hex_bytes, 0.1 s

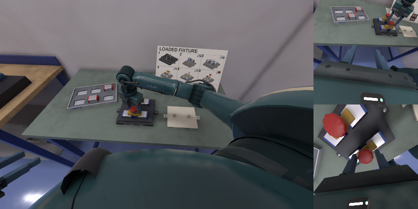R -121 476 373, 0 100 0, 85 0 -52, 53. L -395 369 96, 23 56 80, 96 0 -28, 54. Base. Head -26 50. Camera 570, 0 76 65, 100 0 0

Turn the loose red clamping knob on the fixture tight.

7FD7FB7FF7FA7FF55983F80080080080080080082E800800800800800
